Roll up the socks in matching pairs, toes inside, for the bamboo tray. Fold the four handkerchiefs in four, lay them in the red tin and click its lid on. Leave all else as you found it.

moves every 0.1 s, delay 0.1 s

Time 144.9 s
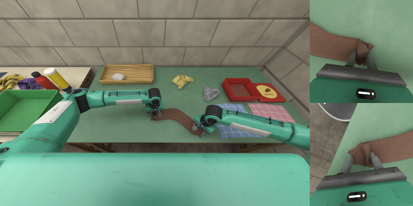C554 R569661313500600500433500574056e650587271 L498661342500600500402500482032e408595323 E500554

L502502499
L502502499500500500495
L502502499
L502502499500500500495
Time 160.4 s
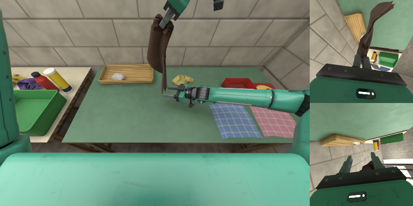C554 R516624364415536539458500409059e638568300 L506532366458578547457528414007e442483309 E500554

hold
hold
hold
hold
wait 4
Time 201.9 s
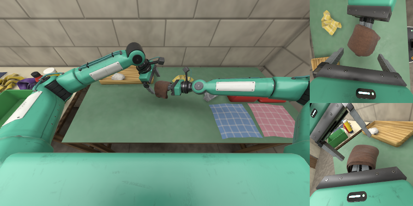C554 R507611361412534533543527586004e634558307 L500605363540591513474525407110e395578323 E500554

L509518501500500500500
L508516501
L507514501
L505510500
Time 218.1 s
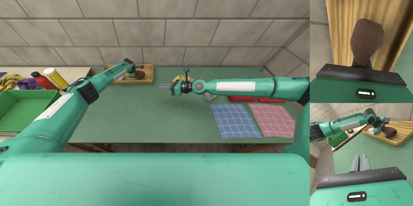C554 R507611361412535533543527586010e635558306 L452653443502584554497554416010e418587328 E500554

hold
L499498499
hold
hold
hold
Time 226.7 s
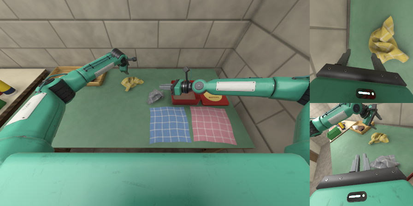C554 R507611361412535533543527586010e635558306 L442632434502584554497554416067e395580323 E500554

R498500495505496497500
R496500493508493495500
R495502491511490493500
R494503490514487492500
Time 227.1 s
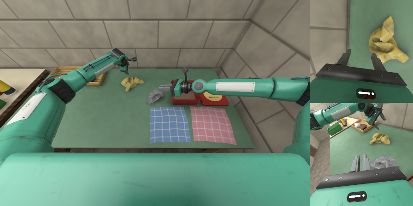C554 R506611359411536529537517591010e635559306 L442632434502584554497554416067e395580323 E500554

R494504488517485490500e498507502
R495505486520483489500e496506503
R495506485522480489500e497509502
R497508485524478488500
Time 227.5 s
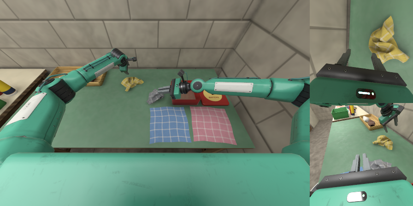C554 R504614354411542519515488598010e634561307 L441632434502584554497554416067e395580323 E500554

R499510485527476487500
R500510486529473487500
R503512487530471487500e496516501
R506513488531470486500e495517501
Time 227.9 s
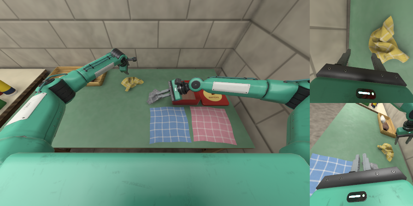C554 R504618349415553506475451584010e633565307 L441632434502584554497554416067e395580323 E500554

R509514490531469486500e495516501
R511514492531468487500e495514501
R514514494531466487500e495514501
R516514497529465486500e495515501
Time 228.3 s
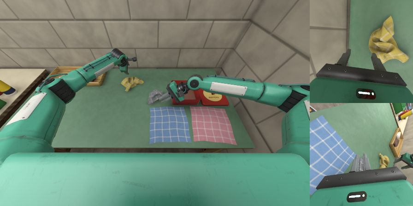C554 R508624345427568497435432534010e632571307 L442632434502584554497554416067e395580323 E500554

R519515500528465485500e494516501
R522514502527465486500e495514500
R524512503525465486500e495513500
R526510504522465485500e495513500
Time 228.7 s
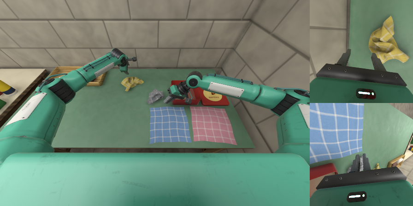C554 R517630346444583494422445470010e630577306 L442632434502584554497554416067e395580323 E500554

R527509506520466485500e494513500
R527508507517468486500e495513499
R527507506514469486500e495513499
R527505506511471486500e494512500
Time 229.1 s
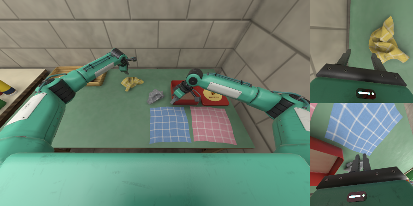C554 R528634349465593496441474424010e629582305 L441631434502584554497554416067e395580323 E500554

R527503506510473486500e495511499
R525502505508476487500e496510499
R523501504506478488500e496509499
R521500504504481490500e496509499
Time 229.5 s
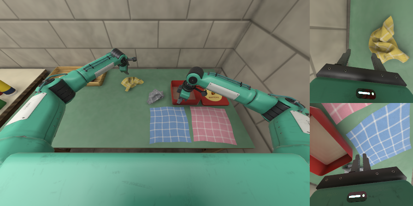C554 R539636352484599499472494404010e628587304 L442632434502584554497554416067e395580323 E500554

R518499503502484491500e496507500
R516499502501486492500e497506500
R513498501501489493500e497505500
R510498500501492495500e498504500
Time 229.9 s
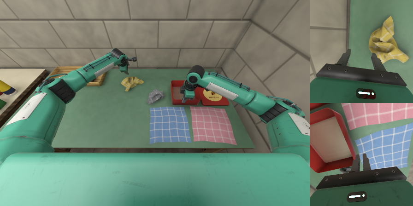C554 R547636354496600500494499400010e627590304 L442632434502584554497554416067e395580323 E500554

R506499500500495497500e498503501
R503499500500497498500e498502501
hold
hold
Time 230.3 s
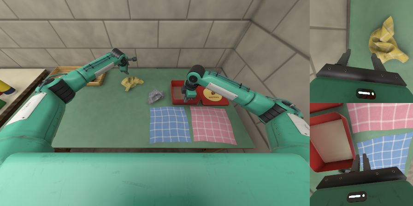C554 R549636354500600500501500400010e627591303 L441631434502584554497554416067e395580323 E500554

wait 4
R501499499
hold
hold
hold
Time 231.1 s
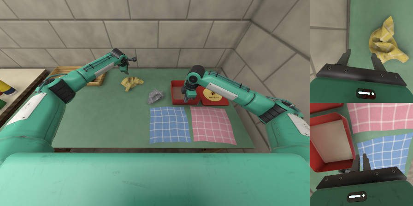C554 R549636354500600500501500400010e627591303 L442632434502584554497554416067e395580323 E500554

R500500499 L502499496500503501497
L504499493499506501500
R500500499 L505498490498508501500
R500500499500500500503 L505498489498509502500
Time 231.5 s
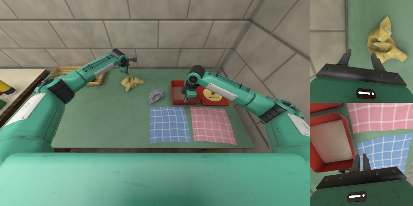C554 R549636354500600500501500400010e627591303 L443632432504585553491553416064e394580322 E500554

L506498488498511503500
R500501499 L507498486498512503496
L508498485497513502500
R500501499 L508498484497514502500
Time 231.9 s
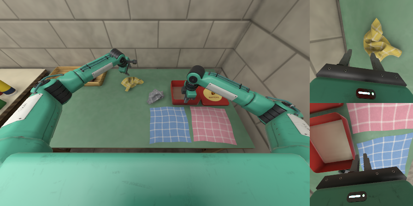C554 R549637354500600500501500400013e627591303 L446631427509587549476550417060e392579321 E500554

R499501499 L509498484497515503500
L510498482497516504497
R500501499 L510498481496517504500e498495500
R501501499500500501503 L510498481496517503500
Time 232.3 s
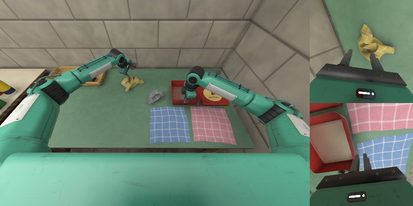C554 R549637354500600500501500400013e627592303 L450631421515589543455545423057e390579320 E500554

R500501499 L510497481496518503500
R500501499 L511498480496518504497
R500501499 L511498479496519504500
R500501499 L510498479496519504500
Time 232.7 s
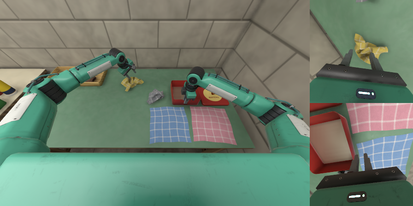C554 R549638354499600500501500400016e627592303 L454630413520592532434537435054e388577320 E500554

R500501499 L510498479496519504500
R500501499500499500500 L511498479496519504497
R500501500 L511498479496519504500e504496503
R500502499500500500503 L510498479496518504500e505496504
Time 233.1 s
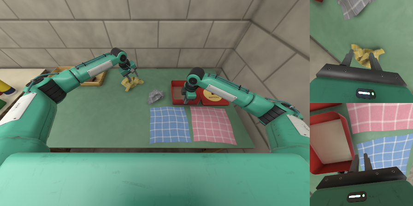C554 R549639354499600500502500400016e627592302 L459630405522595521416530454051e388577320 E500554

R500502499 L510498479496518504500e505495504
R500501499 L510498480496518503496
R500501499 L510498481496518503500
R499501499501499500500 L509499481496518504500
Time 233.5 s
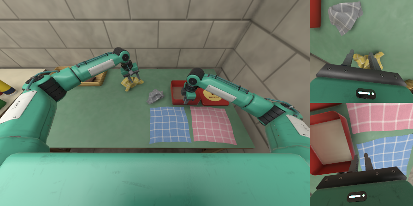C554 R549640354499600499502500400019e627592302 L463629397521597511406524474047e389574321 E500554

R500501499 L509499482497517504500
R500501499 L509499483497516503497
R500502499 L509499484498515502500
R499502499500500500503 L509500484500516502500
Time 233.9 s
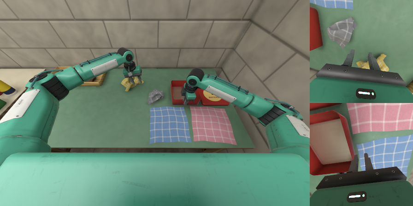C554 R549641354499600500502500400019e627593302 L467630389518598501402518500044e392574323 E500554

R500502499 L510501484502517502500
R500502499 L510502484502517502500
R500502499 L511503483501517501500
R500502499 L511504483501518501496e505499503
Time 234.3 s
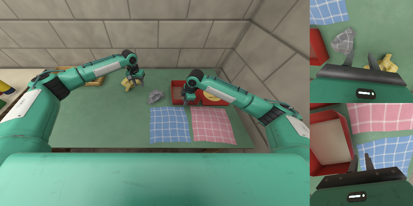C554 R550642354499600500502500400022e627593302 L471630383514599499404514524044e393574323 E500554

R500502500 L511505483501518502500
R500502500 L511505483502518502495
R499502499500499500500 L512507483502519501500
R500502499 L511507483501519501500
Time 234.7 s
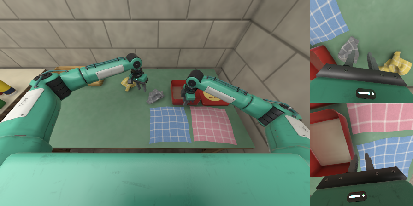C554 R549643354499600500503500400022e627594302 L477633376511599497414511549039e394574324 E500554

R500502499 L511507483501519502500
R500502499 L512508483502518502497
R500502499 L512508484502518501500
R500502500 L511508484502518501500
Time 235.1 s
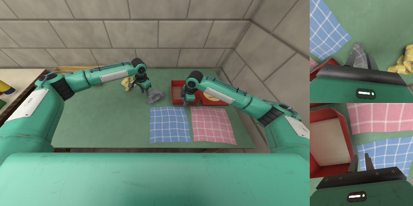C554 R549644354499600500503500400022e627594301 L482637370508600497430508571036e397575325 E500554

R499502500 L511508484501518502500
R499502499 L511508485501517502500
R500502499 L511508486501516501500e510499504
R500502499500500500503 L510508486502516501496e509501503
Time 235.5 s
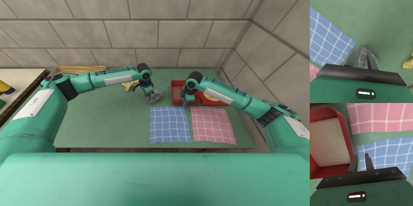C554 R549646354499600500503500400022e626595301 L487640364505600497451505587036e400577326 E500554

R499502499 L510507487502515501500e509502503
R499502499 L509508487501514501497
R500501500 L509507488501513501500
R500501500500499499500 L508507489501513501500
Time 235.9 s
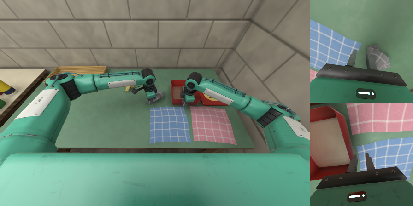C554 R549647355499600500503500400025e626595301 L491644359503600498471502596030e403577327 E500554

R500501499 L507506489501512501500
L506505490501510501497
R500500499 L506504492501509501500
R499501499 L505504493501508501500
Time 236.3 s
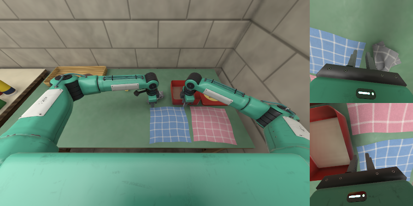C554 R550648355500600500504500400025e626595301 L494647355501600499487501599027e406578328 E500554

L504503494501506500500
R499500499 L502502495500504500500
L501500497
L500499498500501500500
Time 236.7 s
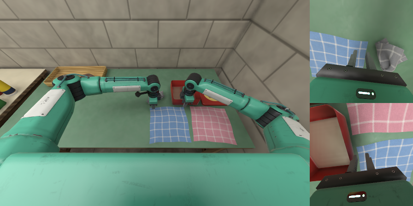C554 R549648355500600500504500400025e626595301 L496648353500600500495500600027e408579328 E500554

hold
hold
R499506499 L498506500
R498515499 L498513500
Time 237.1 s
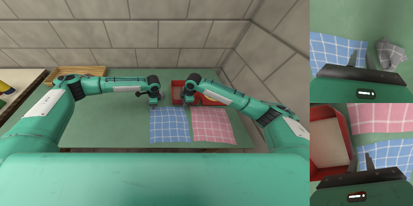C554 R550648355500600500504500400025e626595301 L496648353500600500496500600027e408579328 E500554

R498522498 L497519500
R497523498 L497521500
R497521498 L497520499
R498517499 L497515499
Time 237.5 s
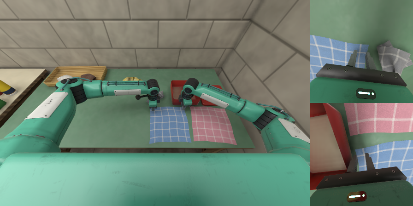C554 R549658354500600500504500400025e625599300 L495657353500600500496500600027e408583327 E500554

R499509499 L498508499
R499502499
hold
hold
L500499499
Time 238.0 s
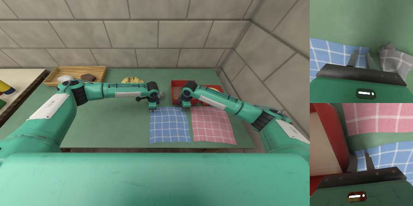C554 R548662354500600500504500400025e624601300 L495660353500600500496500600027e408585326 E500554

R500500499 L500500499
R500502499 L500502499
R500503499 L499503499
R499502499 L499502499
R499502499 L499502500500500500497
